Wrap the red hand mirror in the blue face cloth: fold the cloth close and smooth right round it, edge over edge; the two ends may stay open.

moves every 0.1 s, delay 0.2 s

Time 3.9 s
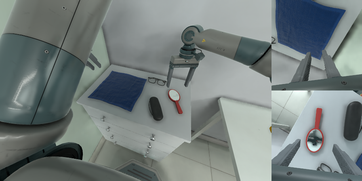C547 R559604356501599484400500496097e615541301 L441585375526591533405530493034e490480319

hold
hold
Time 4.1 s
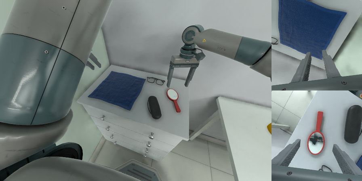C547 R558604357500599485400499496097e614542304 L440584377526590534405530493034e488480322

hold
hold
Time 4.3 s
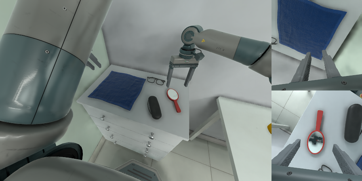C547 R559604357500599484400499496097e614542303 L441585376526591533405530493034e489480321

hold
hold
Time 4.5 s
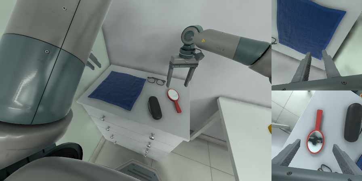C547 R559604357500599484400500496097e614542303 L441584376526591533405530493034e489480320

hold
hold
